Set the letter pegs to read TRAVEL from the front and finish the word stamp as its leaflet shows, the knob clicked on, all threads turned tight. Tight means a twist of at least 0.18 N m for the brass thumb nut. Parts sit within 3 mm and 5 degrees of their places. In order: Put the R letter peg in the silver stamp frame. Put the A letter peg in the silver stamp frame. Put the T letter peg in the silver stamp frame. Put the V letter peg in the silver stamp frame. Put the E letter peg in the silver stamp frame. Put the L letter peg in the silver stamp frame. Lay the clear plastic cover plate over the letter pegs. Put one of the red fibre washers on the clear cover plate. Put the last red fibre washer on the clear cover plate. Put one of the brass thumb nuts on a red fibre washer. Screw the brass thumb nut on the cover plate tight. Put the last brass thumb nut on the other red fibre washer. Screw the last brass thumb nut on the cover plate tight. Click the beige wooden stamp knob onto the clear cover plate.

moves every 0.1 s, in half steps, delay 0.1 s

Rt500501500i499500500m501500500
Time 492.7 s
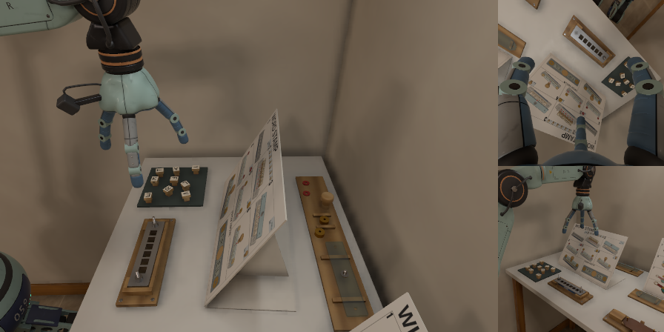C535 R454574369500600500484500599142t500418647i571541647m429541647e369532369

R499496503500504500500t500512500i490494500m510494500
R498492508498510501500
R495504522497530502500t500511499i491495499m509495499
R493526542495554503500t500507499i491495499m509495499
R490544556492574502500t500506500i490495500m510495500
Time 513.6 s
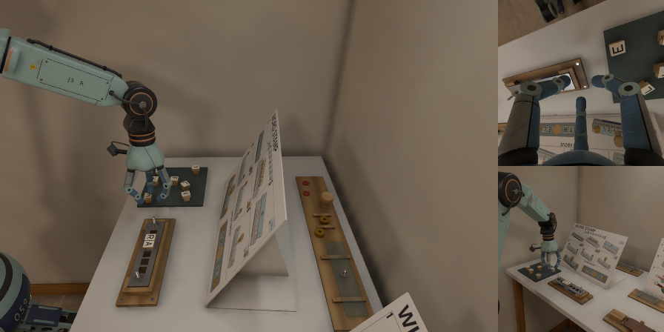C535 R438631408498599488566510575038t500473647i523514647m477513647e370533378

R489500570523416507500
R490500567524416504500
R491500569523416500500
R491500569524416497500
R489500570525416494500
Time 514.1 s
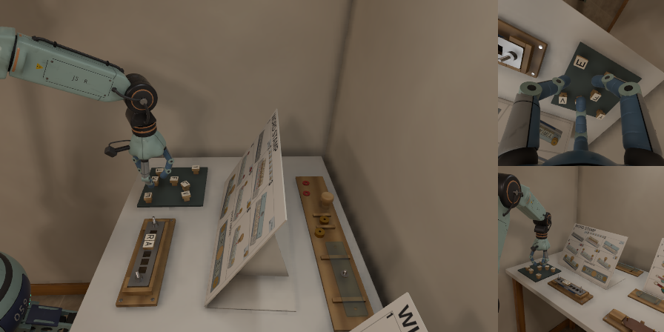C535 R435631428496600507492493599038t500473647i523514647m477513647e371533380

R490500567524416490500
R491500569525418487500
R489502570526418484500
R490504567524420483500
R491510557522432482500
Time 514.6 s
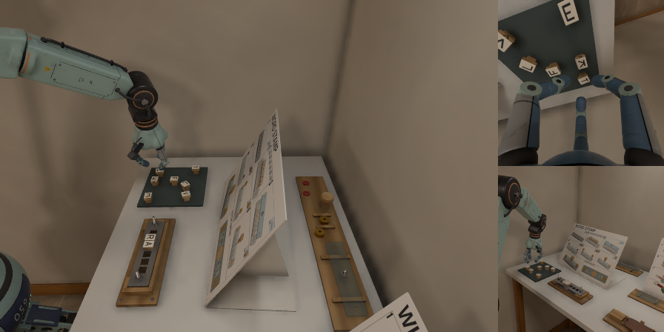C535 R432631447495597525424480562038t500473647i523514647m477513647e372535384

R493520546518444484500
R495528526511468491500
R499526510505488497500
R500516500
hold
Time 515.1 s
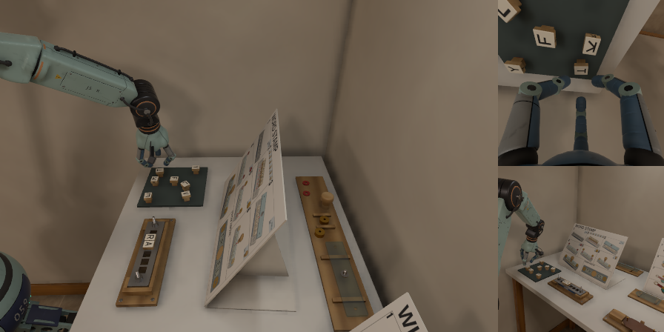C535 R431636456493594533406483530038t500473647i523514647m477513647e375537387

hold
hold
R498508501
R499516503
R499524503500502500500
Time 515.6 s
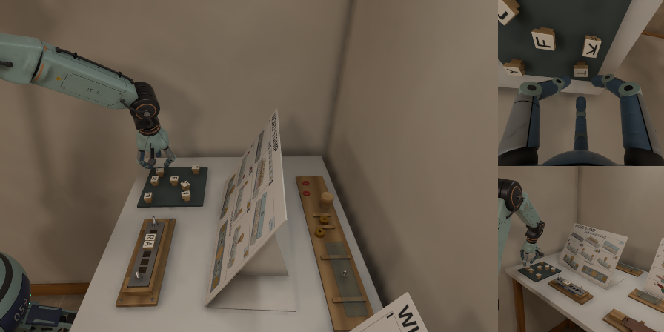C535 R431638456493594534406483530038t500473647i523514647m477513647e376537387

R500526500
R500522500
R500518500
R500512500
hold
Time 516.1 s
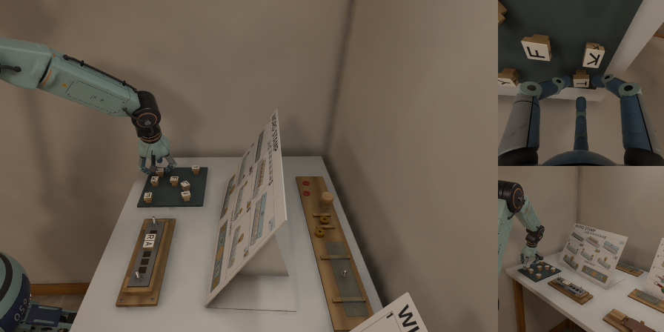C535 R431644456493594534406482531038t500473647i523514647m477513647e378539389

hold
Rt500507500i495497500m505497500
Rt500503499i498499499m502499499
Rt500505498i494496498m506496498
Rt500505500i496497500m504497500
Rt500503501i497498501m503498501
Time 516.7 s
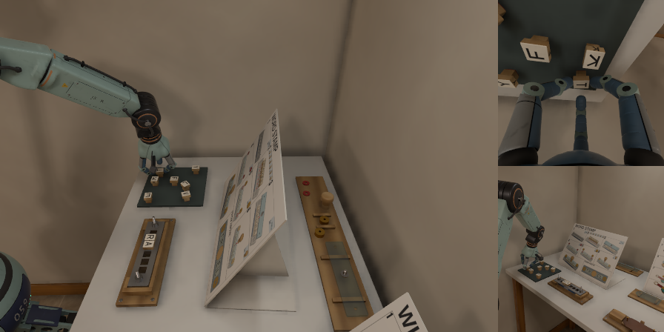C535 R431644456494594534406483531030t500477646i520512646m480511646e378539389

Rt500497501i502501501m502499501
Rm504498500
Rt500505498i495496498m504498498
Rt500509498i491494497m506497497
Rt500509498
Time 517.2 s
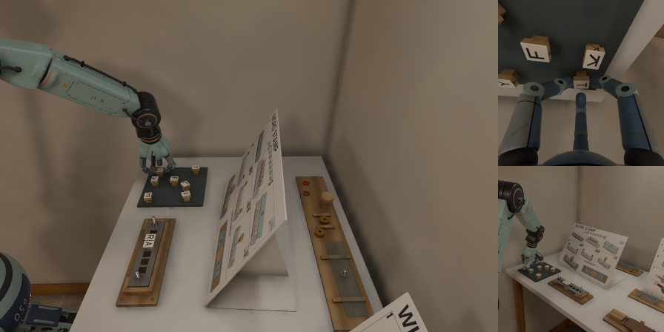C535 R431644456494594534406483531026t500477647i519512647m485508646e378539389

Rt500506498
Ri495493497
hold
R500498500
R500488500
R500474500
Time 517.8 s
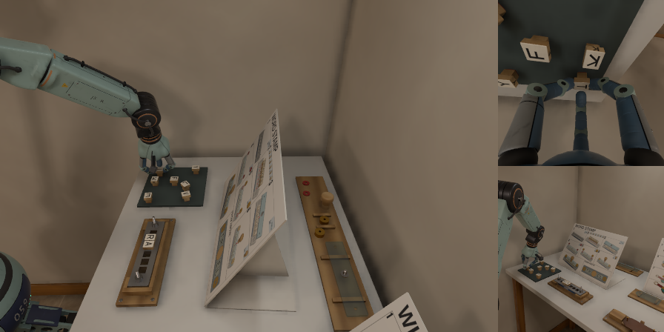C535 R431644456494594534406483531019t500481647i516512647m490506644e378539389

R501452494497508502500
R503438486494520506500
R506446468488542512500
R507466451481564519500i496492497
R509480443478578521500
